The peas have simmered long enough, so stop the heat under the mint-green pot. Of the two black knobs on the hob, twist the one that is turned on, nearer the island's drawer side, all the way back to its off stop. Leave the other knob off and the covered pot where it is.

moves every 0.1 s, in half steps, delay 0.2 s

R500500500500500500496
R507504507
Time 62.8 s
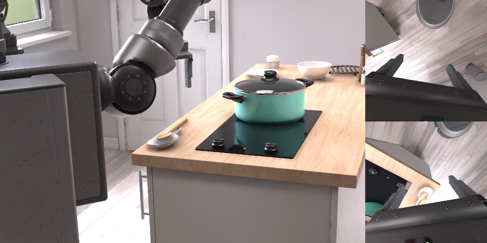C516 R488593656500600500408500460110e518505602 L388578602500600500408500460110e348487548

R519510519500500500489
R535518537
R550526551500500500492 L500500500
R563536564
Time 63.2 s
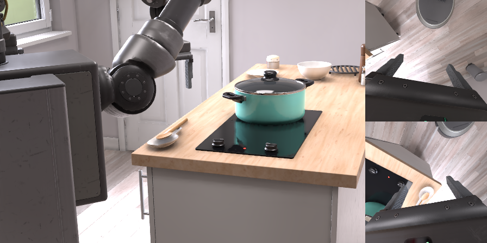C516 R490594658500600500408500460099e518506603 L388578601500600500408500460110e349487548

R571546573500500500491
R575552576
R574558574502500499491
R570564572
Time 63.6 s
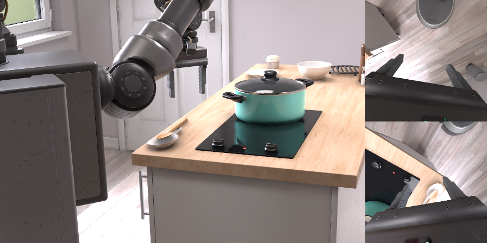C516 R502602671500600499408499460082e516511610 L388578601500600500408500460110e348487548

R566570569502500499495
R558572560
R551574550
R535566537
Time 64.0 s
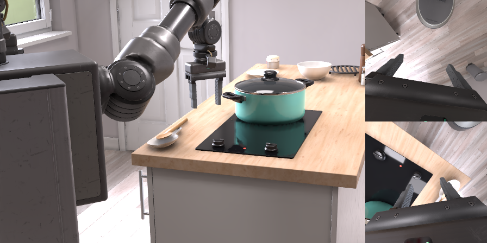C516 R516615685500600499408500460068e513522622 L388578601500600500408500460110e348487548

R526556526
R515542516
R508528509
R503514505
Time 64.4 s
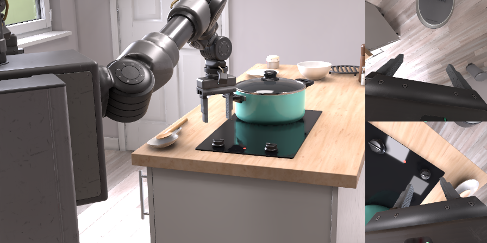C516 R523627692500600499408500460068e511535629 L388578602500600500408500460110e348487548

hold
hold
hold
hold
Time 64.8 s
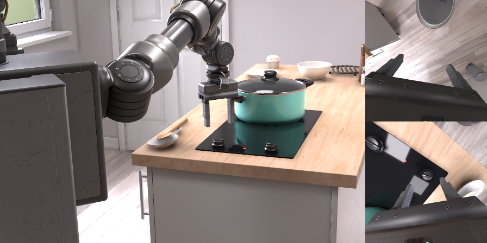C516 R524630693500600500408500460068e511538631 L388578602500600500408500460110e348487548

R498522497500500500496
R497546495500500500492
R497564495
R499564498
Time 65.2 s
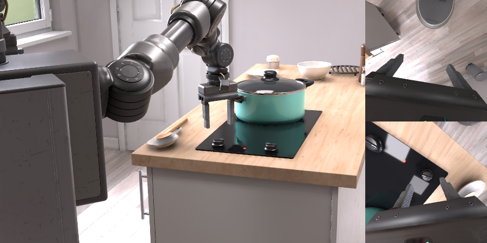C516 R524632693500600500408500460066e511539631 L388578601500600500408500460110e349487548

R499550498
R499534498500500500497
R499518498
R499510498
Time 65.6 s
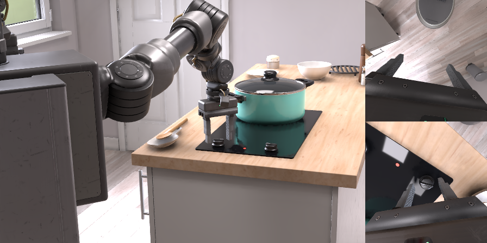C516 R523644693500600500408500460057e512546633 L388578602500600500408500460110e348487548

R500504500
R500502500
hold
R500500500500500500460
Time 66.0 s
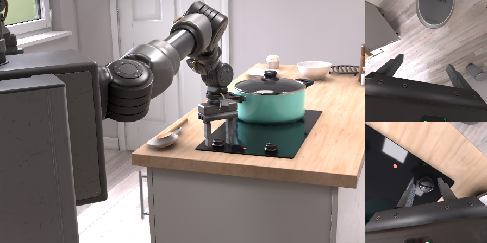C516 R523646692500600500408500460057e512548633 L388578602500600500408500460110e348487548

R499498498500500500460
R499498498500500500460
R500498500500500500460
R500500500500500500490
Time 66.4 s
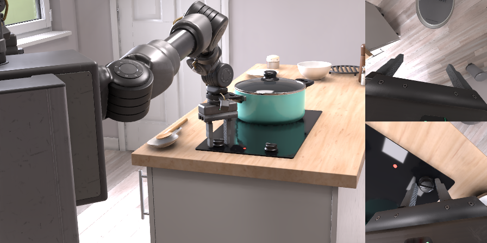C516 R523646692500600499408500460040e512548633 L388578602500600500408500460110e349487548

R500500500500500500490
R500500500500500500490
hold
hold
